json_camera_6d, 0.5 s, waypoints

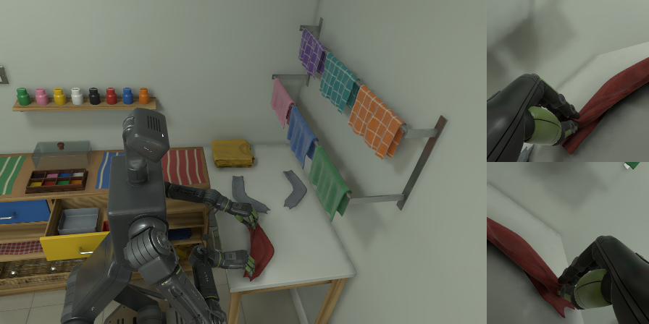R 22 415 1412, 50 64 59, 86 -46 -22, 0, tips 13 38 125, 19 51 126, 4 52 127, -13 51 122, -29 53 110. L 39 286 1587, 48 77 43, -85 29 44, 0, tips 14 -42 124, 23 -53 126, 4 -53 126, -13 -51 122, -28 -53 110. Base. Camera 1383, 10 -79 -60
{"right": {"position": [0.022, 0.415, 1.412], "rotation": [-0.130, -0.613, 0.780, 0.857, -0.465, -0.222], "gripper": 0.000, "thumb": [0.013, 0.038, 0.125], "index": [0.019, 0.051, 0.126], "middle": [0.004, 0.052, 0.127], "ring": [-0.013, 0.051, 0.122], "little": [-0.029, 0.053, 0.110]}, "left": {"position": [0.039, 0.286, 1.587], "rotation": [-0.210, 0.574, -0.791, -0.851, 0.291, 0.437], "gripper": 0.000, "thumb": [0.014, -0.042, 0.124], "index": [0.023, -0.053, 0.126], "middle": [0.004, -0.053, 0.126], "ring": [-0.013, -0.051, 0.122], "little": [-0.028, -0.053, 0.110]}, "base": [0.000, 0.000, 0.000]}

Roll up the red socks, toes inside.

{"right": {"position": [0.022, 0.415, 1.412], "rotation": [-0.130, -0.613, 0.780, 0.857, -0.465, -0.222], "gripper": 0.036, "thumb": [0.015, 0.021, 0.124], "index": [0.021, 0.072, 0.125], "middle": [0.004, 0.072, 0.125], "ring": [-0.012, 0.072, 0.121], "little": [-0.028, 0.074, 0.109]}, "left": {"position": [0.039, 0.286, 1.587], "rotation": [-0.210, 0.574, -0.792, -0.851, 0.291, 0.437], "gripper": 0.036, "thumb": [0.015, -0.022, 0.124], "index": [0.021, -0.072, 0.125], "middle": [0.004, -0.073, 0.125], "ring": [-0.012, -0.072, 0.122], "little": [-0.028, -0.074, 0.109]}, "base": [0.000, 0.000, 0.000]}
